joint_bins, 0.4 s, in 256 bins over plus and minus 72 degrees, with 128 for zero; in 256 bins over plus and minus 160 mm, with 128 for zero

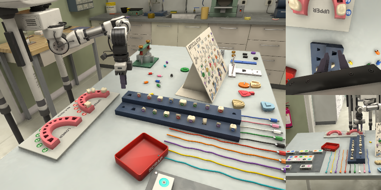R joints -24 101 84 107 -102 -93 -86, 651 -238 110, -1 1 -100, -6 100 1, 28. Torso joints 620. Base. Camera 854 -1025 531, -12 85 -52, 99 12 -5

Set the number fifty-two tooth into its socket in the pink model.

136 125 131 106 133 126 167 64 128 128 128 128
